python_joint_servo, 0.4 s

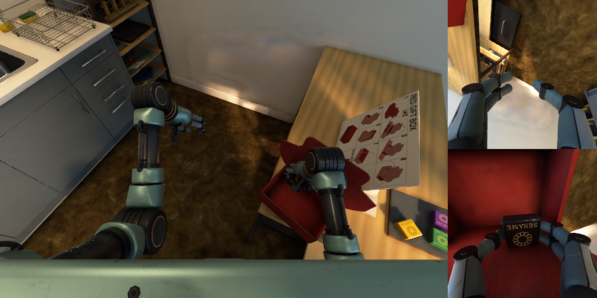R joints -5 6 111 4 -95 -44, 430 -271 912, 19 -4 -98, 69 71 11, 53, tips 0 -36 146, 12 34 147, -12 34 147. L joints 22 -9 96 11 -100 -88, 576 106 1030, 28 -34 -90, 11 94 -33, 33, tips 0 26 145, 12 -24 147, -12 -25 147. Torso joints 858. Base. Head 0 57. Camera 123 -1 1606, 54 0 -84, 0 -100 0
right.servo_j([-0.090, 0.103, 1.934, 0.063, -1.651, -0.760])
right.gripper.move(0.053)
right.move_thumb(0.000, -0.036, 0.146)
right.move_index(0.012, 0.034, 0.147)
right.move_middle(-0.012, 0.034, 0.147)
left.servo_j([0.377, -0.160, 1.668, 0.195, -1.737, -1.537])
left.gripper.move(0.033)
left.move_thumb(0.000, 0.026, 0.145)
left.move_index(0.012, -0.024, 0.147)
left.move_middle(-0.012, -0.025, 0.147)
torso.move(0.858)
base.move(0.000, 0.000, 0.000)
head.move(0.000, 0.999)

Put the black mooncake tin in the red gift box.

right.servo_j([-0.126, 0.072, 1.788, 0.033, -1.474, -0.774])
right.gripper.move(0.039)
right.move_thumb(0.000, -0.024, 0.143)
right.move_index(0.012, 0.025, 0.145)
right.move_middle(-0.012, 0.025, 0.145)
left.servo_j([0.377, -0.160, 1.667, 0.195, -1.737, -1.537])
left.gripper.move(0.034)
left.move_index(0.012, -0.025, 0.147)
left.move_middle(-0.012, -0.024, 0.147)
head.move(-0.001, 0.999)
